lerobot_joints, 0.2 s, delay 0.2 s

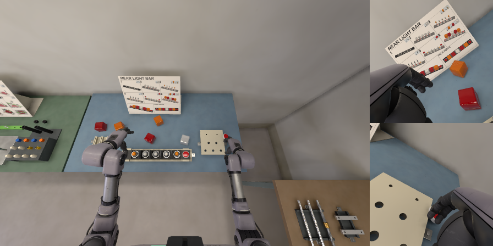R joints -13 3 103 4 -50 9, 415 -281 61, 5 10 -99, 99 -11 4, 62, tips 15 9 125, 24 85 126, 5 85 125, -11 40 66, -27 38 59. L joints -10 14 132 10 -84 10, 400 309 231, 0 0 -100, -100 0 0, 96, tips 15 12 123, 26 -105 124, 5 -106 125, -16 -106 122, -40 -102 103. Torso joints 652. Base. Head 0 66. Camera 220 0 892, 41 0 -91, 0 -100 0
{"right_j1.pos": -13.1, "right_j2.pos": 3.4, "right_j3.pos": 102.6, "right_j4.pos": 3.9, "right_j5.pos": -50.0, "right_j6.pos": 8.8, "right_grip.pos": 64, "right_thumb_x.pos": 15.2, "right_thumb_y.pos": 8.5, "right_thumb_z.pos": 124.6, "right_index_x.pos": 24.0, "right_index_y.pos": 85.2, "right_index_z.pos": 125.7, "right_middle_x.pos": 5.0, "right_middle_y.pos": 85.3, "right_middle_z.pos": 125.4, "right_ring_x.pos": -11.3, "right_ring_y.pos": 40.3, "right_ring_z.pos": 65.6, "right_little_x.pos": -27.1, "right_little_y.pos": 37.7, "right_little_z.pos": 59.2, "left_j1.pos": -10.5, "left_j2.pos": 14.4, "left_j3.pos": 131.8, "left_j4.pos": 9.7, "left_j5.pos": -83.5, "left_j6.pos": 9.6, "left_grip.pos": 100, "left_thumb_x.pos": 15.0, "left_thumb_y.pos": 12.0, "left_thumb_z.pos": 123.1, "left_index_x.pos": 25.9, "left_index_y.pos": -105.5, "left_index_z.pos": 124.4, "left_middle_x.pos": 5.0, "left_middle_y.pos": -106.2, "left_middle_z.pos": 125.3, "left_ring_x.pos": -16.1, "left_ring_y.pos": -106.3, "left_ring_z.pos": 121.7, "left_little_x.pos": -39.7, "left_little_y.pos": -102.0, "left_little_z.pos": 103.2, "t1.pos": 652.1, "forward.pos": 0.0, "left.pos": 0.0, "turn_left.pos": 0.0, "pan.pos": 0.0, "tilt.pos": 65.8}

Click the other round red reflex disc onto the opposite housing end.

{"right_j1.pos": -8.9, "right_j2.pos": 12.2, "right_j3.pos": 98.5, "right_j4.pos": 24.5, "right_j5.pos": -48.5, "right_j6.pos": -0.8, "right_grip.pos": 65, "right_thumb_x.pos": 15.3, "right_thumb_y.pos": 8.5, "right_thumb_z.pos": 124.6, "right_index_x.pos": 23.8, "right_index_y.pos": 86.0, "right_index_z.pos": 125.9, "right_middle_x.pos": 5.0, "right_middle_y.pos": 85.3, "right_middle_z.pos": 125.5, "right_ring_x.pos": -11.5, "right_ring_y.pos": 40.2, "right_ring_z.pos": 65.1, "right_little_x.pos": -27.1, "right_little_y.pos": 37.7, "right_little_z.pos": 59.1, "left_j1.pos": -10.5, "left_j2.pos": 14.2, "left_j3.pos": 131.8, "left_j4.pos": 9.6, "left_j5.pos": -83.6, "left_j6.pos": 9.5, "left_grip.pos": 100, "left_thumb_x.pos": 15.0, "left_thumb_y.pos": 11.9, "left_thumb_z.pos": 123.1, "left_index_x.pos": 25.9, "left_index_y.pos": -105.4, "left_index_z.pos": 124.4, "left_middle_x.pos": 5.0, "left_middle_y.pos": -106.2, "left_middle_z.pos": 125.3, "left_ring_x.pos": -16.1, "left_ring_y.pos": -106.3, "left_ring_z.pos": 121.7, "left_little_x.pos": -39.7, "left_little_y.pos": -102.0, "left_little_z.pos": 103.2, "t1.pos": 652.1, "forward.pos": 0.0, "left.pos": 0.1, "turn_left.pos": 0.0, "pan.pos": 0.1, "tilt.pos": 65.8}
